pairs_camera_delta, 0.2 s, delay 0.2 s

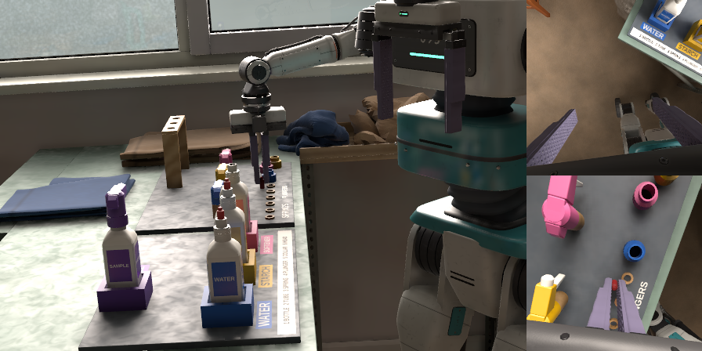R -4 6 2076, 6 96 27, 99 -9 8, 10. L 226 -85 1266, 6 96 27, -57 -19 80, 128. Base. Camera 610, -6 -96 -27

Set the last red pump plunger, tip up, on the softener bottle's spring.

R: position x=-7 y=-39 z=-44 rotation rx=+0.0 ry=-0.5 rz=+0.0 grip=-3 | L: position x=+0 y=+0 z=+0 | base forward=+0 left=+0 turn_left=+0.0
